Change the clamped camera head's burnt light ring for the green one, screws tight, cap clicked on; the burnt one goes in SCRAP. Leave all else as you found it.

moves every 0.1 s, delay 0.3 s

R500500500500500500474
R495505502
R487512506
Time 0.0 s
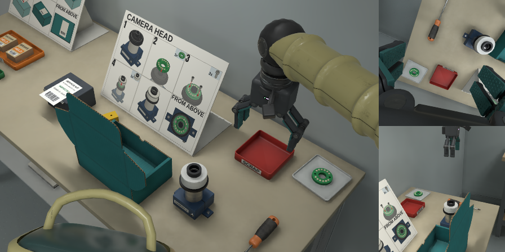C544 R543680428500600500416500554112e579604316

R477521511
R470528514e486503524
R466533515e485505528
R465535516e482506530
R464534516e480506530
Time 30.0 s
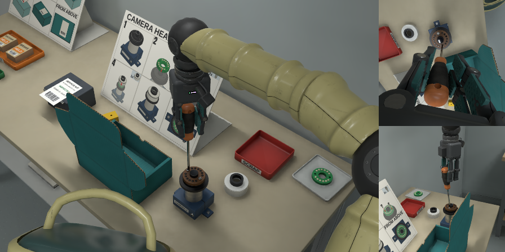C544 R502690447500600500400500500032e565614347

R500499500501559499500
R500499499501560499500e456480485
R498498499501559499500
R500500500500551500500
R500499501500539500500e469492493
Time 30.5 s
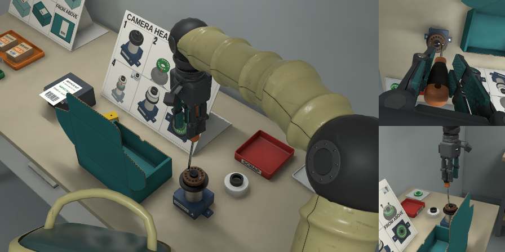C544 R502690446500600500456500590032e544601339

R500499500500522500500
R500499500501508500500
R500500500
hold
hold
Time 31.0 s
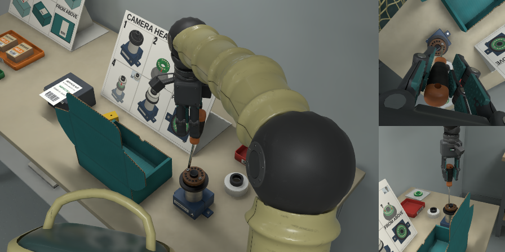C544 R501689446500600500515500599032e530597335

R500504500
R499508499
R499508499
R499506499499500500500
hold
hold
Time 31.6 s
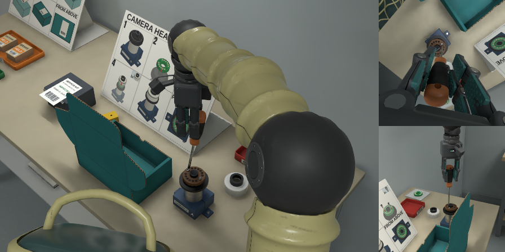C544 R501690446500600501515499599032e529597335

R500502500
R500498500
R500497500
hold
hold
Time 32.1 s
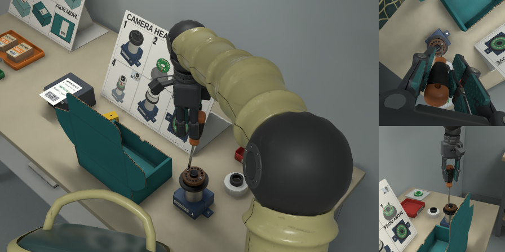C544 R501690446500600501515499599032e529598335

hold
R499502500
R499504499
R500505499
R500505500
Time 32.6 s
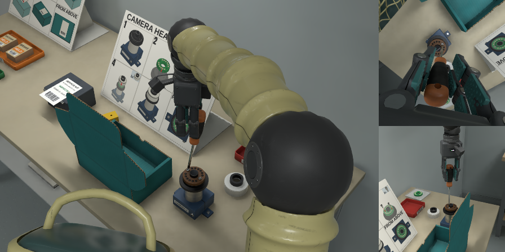C544 R501690446500600500515500599032e529597335

hold
hold
R501504500500477500500e522505505
R501504499500453500500e543511510
R502504500499442501500e551516513
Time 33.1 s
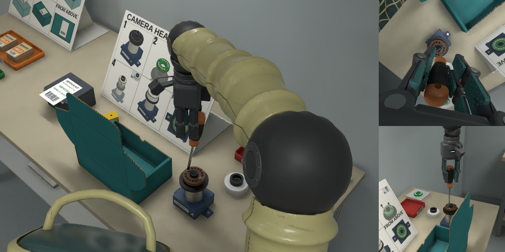C544 R501691446500600500515500599032e529598336

R501504500499441501500e550520515
R500503500498441501500e547522517
R500504499498442501500e544525518
R501504499498442501500e542527519
R500504499498442500500e538529519
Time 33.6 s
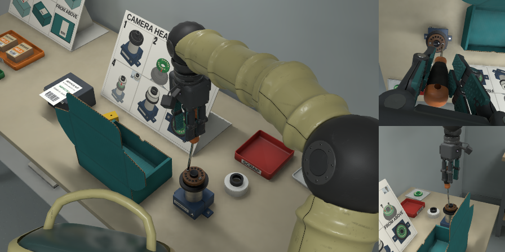C544 R502691447501600502426499567032e551605341

R500504500497442500500e534530520
R500504500497441500500e530530520
R501504500498441500500e527530519
R500504500498442500500e525531519
R500504500498442500500e522531519
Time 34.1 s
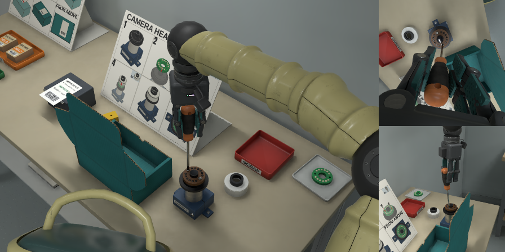C544 R502691447500600501402501478032e567616348

R499504501498442500500e519530518
R499504500498441500500e517530517
R499504500498442501500e516530517
R499504500498444501500e514529516
R499504499498444500500e511528515
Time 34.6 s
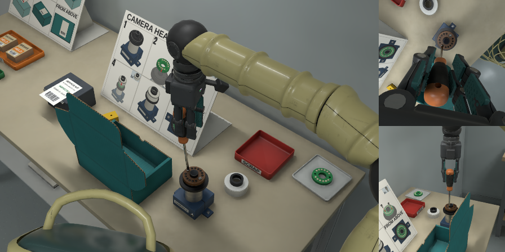C544 R502691447501600501484501401032e581633358

R498504499498444500500e509527515
R498504499498444500500e507526515
R499504499499445499500e506524513
R499503499499445500500e506524512
R499500499499460500500
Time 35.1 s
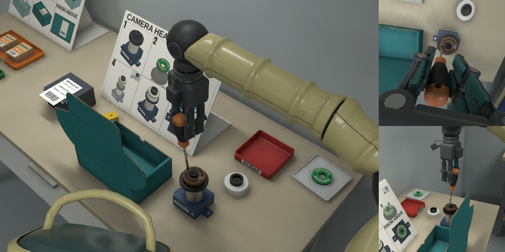C544 R501691447500600501577500436032e587647365

R499496500
R500495500500512500500e498494498
R500496500500537500500e496485493
R501499500500551499500e494480490
R501499500500554499500
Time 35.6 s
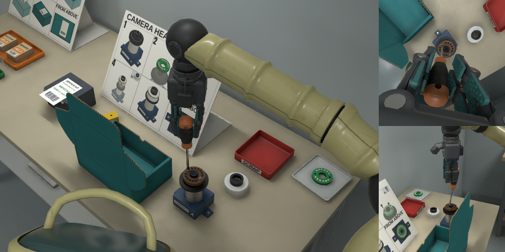C544 R501690447500600500597500477032e588651368

R501499500501555500500e492476487
R501499500501555500500
R502499500500555500500e491477488
R501498499500556500500
R500500499500557500500e487475486
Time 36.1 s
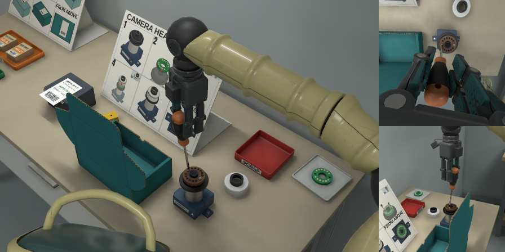C544 R502690447500600500535500406032e584639361

R500499499500557500500
R501499499500556500500e483475485
R501498499500557499500e482475485
R500499499500557499500
R499499499501558500500e475472484
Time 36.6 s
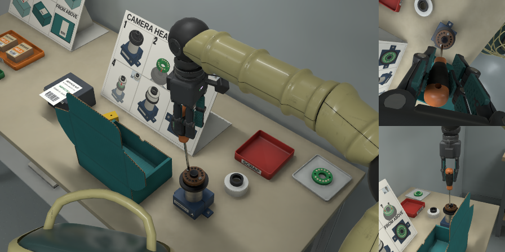C544 R502690447499600500436499424032e576626354

R499499499501559500500
R500499499500559500500e469474483
R500499499500560500500
R500499500500560499500e462476484
R499498500501560499500
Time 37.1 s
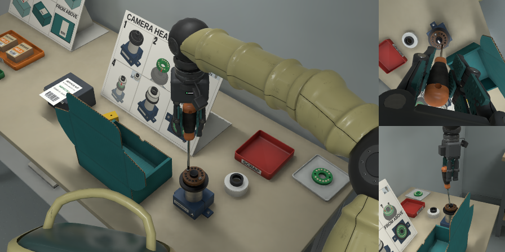C544 R502690446499600500401499511032e565614347

R499499500501560499500e456480485
R499499500501559500500
R500499501500550500500
R500499501500539500500e468492493
R500500500500522499500
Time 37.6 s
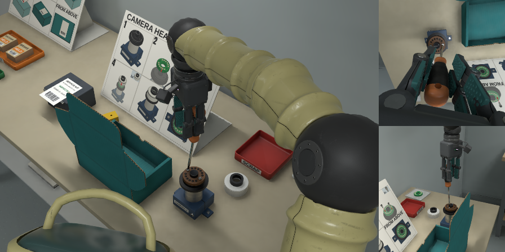C544 R501689446500600500478500597032e539600337

R500500500501508499500
hold
R500499500500500500500
hold
hold
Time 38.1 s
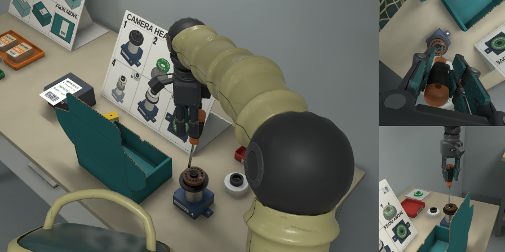C544 R501689446500600501515499599032e529597335

R499501499
R499503499
R499505500
R500507500
hold
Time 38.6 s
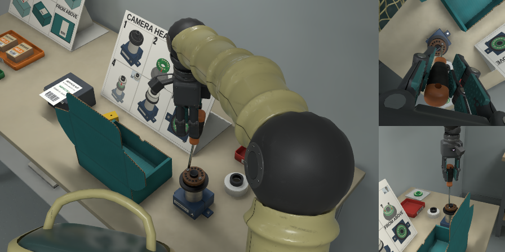C544 R501690446500600500515499599032e529597335

R500503499
hold
hold
R500504500499476500500e523506507
R500504499499452500500e544512511
R502503499498443501500e552516514
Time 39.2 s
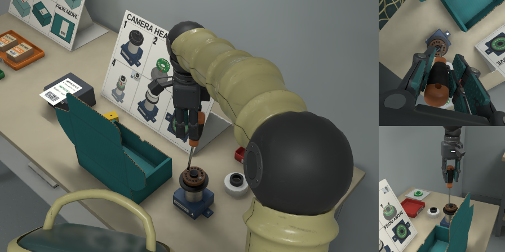C544 R501691446500600501515499599032e529597335

R502503499498442502500
R501503499497441501500e548523517
R500503499497441501500
R501503499497442501500e541528519
R501504499497443500500
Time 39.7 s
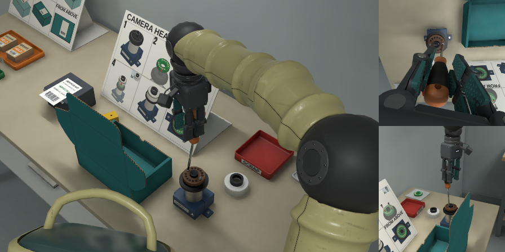C544 R501691446501600502434499575032e552605341

R501504499498442500500e534530520
R501504500498442500500e533531520
R501504501498441500500e529531520
R501504501498442500500e525531519
R500504500498442500500e522531518
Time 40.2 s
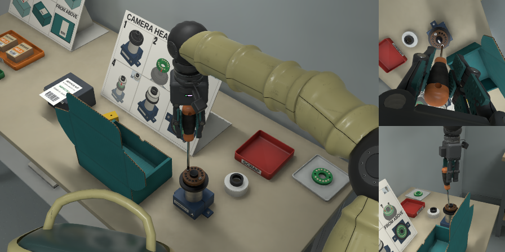C544 R502691446500600501403501478032e570618350

R500504501498442501500e520531517
R499504501498442501500e518530517
R499504500498444501500e515529517
R498504500498444500500e513528516
R498504500498445500500e510528516
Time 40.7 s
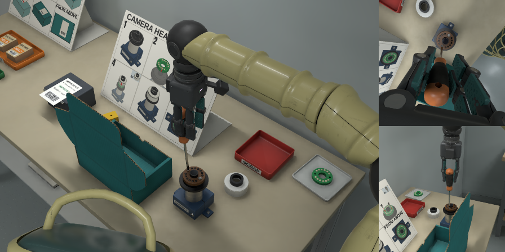C544 R502691447501600501473501404032e581633358

R498504499498445500500e508527515
R498504499498444500500e507526514
R498504499499444500500e506525514
R498503499499445500500e506524513
R499501499499459500500
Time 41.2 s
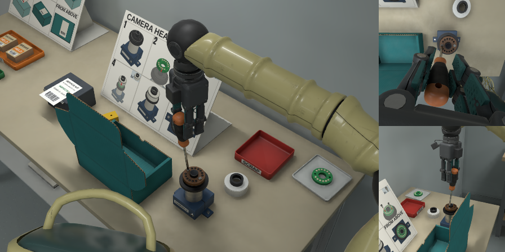C544 R502691447500600501568501427032e587647365

R500496500500481500500
R500495500500509500500e498496498
R500496500500535500500e496486493
R501499501500550500500e495480490
R502498500500554499500
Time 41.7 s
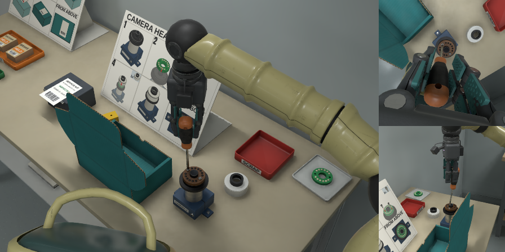C544 R501690447500600500599500484032e588652368

R502499500500554499500e493477488
R501499499501554500500
R501500499500555500500e492478487
R501498499500556500500
R500499499500557500500e487475486
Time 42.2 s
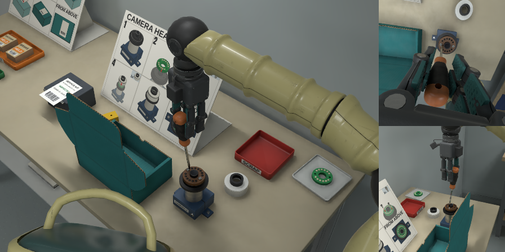C544 R502690447500600500546499411032e584640362

R500499499500557499500
R501499499500557499500e483474484
R501498499501557500500
R500499498501557500500e480474483
R499499498500558500500
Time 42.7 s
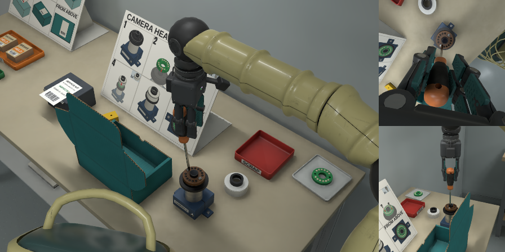C544 R502690447500600499446499416032e576626354

R499500499500559500500e472473484
R499499500500559499500e470474484
R499499499500559499500
R499499500501560499500e462475483
R498499500501560500500
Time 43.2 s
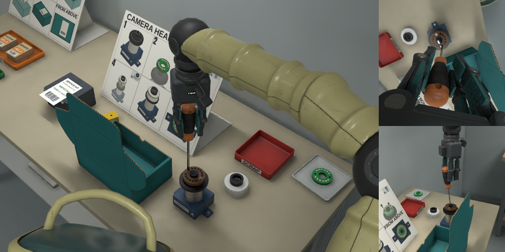C544 R502689446499600500400499509032e563612345

R500499500501560500500e457480485
R500499501500559500500
R499499501500551499500e458486490
R499499501501540499500
R500499500501525500500
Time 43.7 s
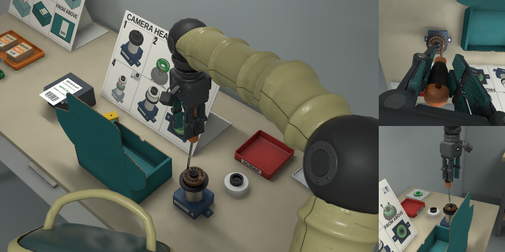C544 R501689446499600500465500594032e540600337

hold
hold
hold
hold
hold
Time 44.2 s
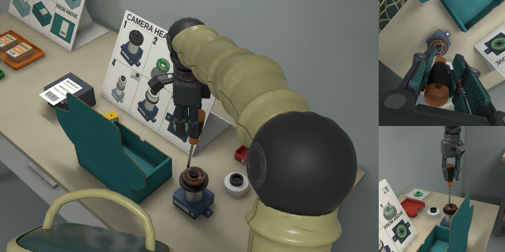C544 R501689446500600501515499599032e530597335

R500505500
R500509501
R500507500
hold
hold
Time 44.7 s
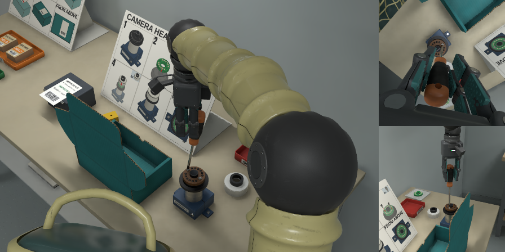C544 R501691446500600501515499599032e530597336

R500503500499501500500
hold
R500503500
R500503500500496500500
R501503500499476500500e523507506
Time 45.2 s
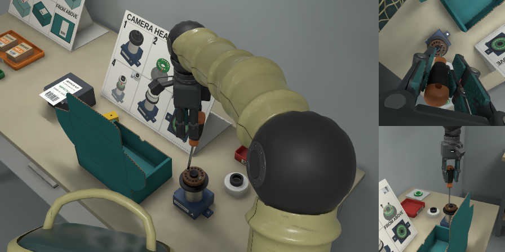C544 R501691446500600501516499599032e530597335

R501504499499454500500
R502504499499444501500e550516513
R501503499499442501500e551520516
R500503500498442501500
R501503500497442501500e544526519
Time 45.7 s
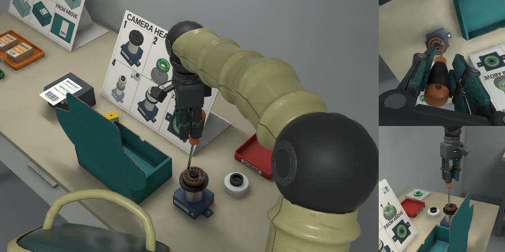C544 R501691446501600502461499592032e543601338

R501503499497442501500
R501504499498442500500e538529519
R501504499498442500500e535530520
R501504500497442500500e531530520
R501504501498441500500e527530520
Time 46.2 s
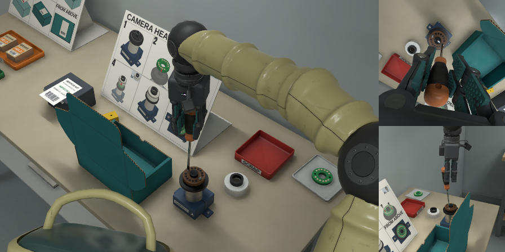C544 R502691446500600502400500509032e564613346

R501504501498441500500e524531518
R500504501498442500500e522531518
R500504500498442500500e520531517
R500504500498443501500e518529516
R499504500498444501500e516529516
